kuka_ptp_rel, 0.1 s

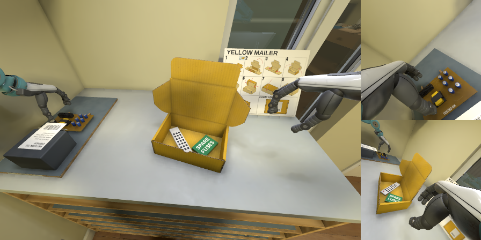R joints 93 60 -58 118 96 -68 22, 467 -161 1096, -3 25 -97, 75 65 14, 48, tips 15 15 124, 21 78 125, 4 78 125. L joints 69 93 -59 86 90 -53 4, 472 610 968, 0 0 -100, -98 -18 0, 81, tips 15 1 125, 21 -94 126, 4 -95 126. Torso joints 254. Base. Head 14 43. Camera 170 21 1314, 71 18 -68, 25 -97 0

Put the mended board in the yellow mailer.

L: PTP_REL {A1 -0.79, A2 -0.06, A3 -0.75, A4 -0.06, A5 0.11, A6 1.53, A7 0.03}
L: GRIP(80.5)
